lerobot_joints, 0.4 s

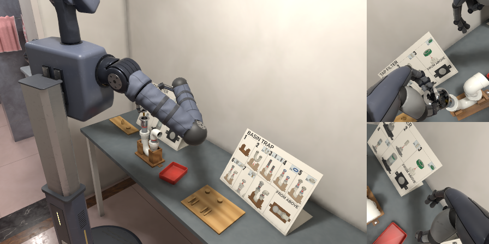R joints 7 58 -18 129 43 -80 37, 416 -282 293, -16 0 -99, 98 10 -16, 62, tips 15 9 124, 24 86 125, 6 85 125, -10 40 66, -21 39 59. L joints 43 12 -73 119 14 -99 64, 398 -64 294, -2 0 -100, -95 30 2, 35, tips 16 -18 125, 24 -69 126, 6 -68 126, -10 -43 56, -22 -42 51. Torso joints 918. Base. Camera -703 -885 1001, 77 41 -50, 48 -87 3
{"right_j1.pos": 6.9, "right_j2.pos": 57.8, "right_j3.pos": -17.7, "right_j4.pos": 129.4, "right_j5.pos": 43.0, "right_j6.pos": -80.2, "right_j7.pos": 37.0, "right_grip.pos": 65, "right_thumb_x.pos": 15.3, "right_thumb_y.pos": 8.5, "right_thumb_z.pos": 124.4, "right_index_x.pos": 24.0, "right_index_y.pos": 85.6, "right_index_z.pos": 125.4, "right_middle_x.pos": 5.9, "right_middle_y.pos": 85.4, "right_middle_z.pos": 125.2, "right_ring_x.pos": -9.8, "right_ring_y.pos": 40.3, "right_ring_z.pos": 66.0, "right_little_x.pos": -21.4, "right_little_y.pos": 38.8, "right_little_z.pos": 59.4, "left_j1.pos": 42.8, "left_j2.pos": 11.8, "left_j3.pos": -73.4, "left_j4.pos": 118.6, "left_j5.pos": 14.1, "left_j6.pos": -98.8, "left_j7.pos": 63.7, "left_grip.pos": 36, "left_thumb_x.pos": 16.2, "left_thumb_y.pos": -18.2, "left_thumb_z.pos": 124.6, "left_index_x.pos": 23.8, "left_index_y.pos": -68.9, "left_index_z.pos": 125.6, "left_middle_x.pos": 5.6, "left_middle_y.pos": -67.5, "left_middle_z.pos": 126.2, "left_ring_x.pos": -9.8, "left_ring_y.pos": -42.9, "left_ring_z.pos": 56.2, "left_little_x.pos": -22.1, "left_little_y.pos": -41.6, "left_little_z.pos": 51.3, "t1.pos": 918.3, "forward.pos": 0.0, "left.pos": 0.0, "turn_left.pos": 0.0}

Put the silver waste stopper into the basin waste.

{"right_j1.pos": 6.8, "right_j2.pos": 57.9, "right_j3.pos": -17.5, "right_j4.pos": 129.5, "right_j5.pos": 43.1, "right_j6.pos": -80.1, "right_j7.pos": 37.0, "right_grip.pos": 64, "right_thumb_x.pos": 15.6, "right_thumb_y.pos": 8.3, "right_thumb_z.pos": 124.4, "right_index_x.pos": 23.7, "right_index_y.pos": 86.4, "right_index_z.pos": 125.3, "right_middle_x.pos": 5.9, "right_middle_y.pos": 85.7, "right_middle_z.pos": 125.1, "right_ring_x.pos": -9.8, "right_ring_y.pos": 40.3, "right_ring_z.pos": 66.1, "right_little_x.pos": -21.1, "right_little_y.pos": 38.8, "right_little_z.pos": 59.1, "left_j1.pos": 41.3, "left_j2.pos": 12.4, "left_j3.pos": -74.5, "left_j4.pos": 116.4, "left_j5.pos": 12.8, "left_j6.pos": -95.8, "left_j7.pos": 63.7, "left_grip.pos": 21, "left_thumb_x.pos": 16.3, "left_thumb_y.pos": -27.4, "left_thumb_z.pos": 123.5, "left_index_x.pos": 23.6, "left_index_y.pos": -63.9, "left_index_z.pos": 124.6, "left_middle_x.pos": 5.5, "left_middle_y.pos": -62.9, "left_middle_z.pos": 124.9, "left_ring_x.pos": -9.9, "left_ring_y.pos": -42.3, "left_ring_z.pos": 56.4, "left_little_x.pos": -21.6, "left_little_y.pos": -41.2, "left_little_z.pos": 51.7, "t1.pos": 918.3, "forward.pos": 0.0, "left.pos": 0.0, "turn_left.pos": 0.0}
